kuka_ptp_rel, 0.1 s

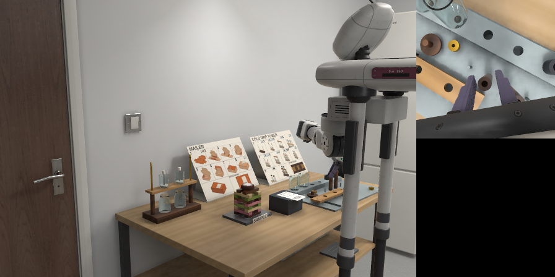R joints 36 90 103 68 100 97 38, 530 -538 877, 33 24 -91, 60 -80 0, 33. Torso joints 680. Base. Camera -399 1339 1419, 69 -70 -17, -71 -70 -1

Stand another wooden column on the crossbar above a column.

; hold
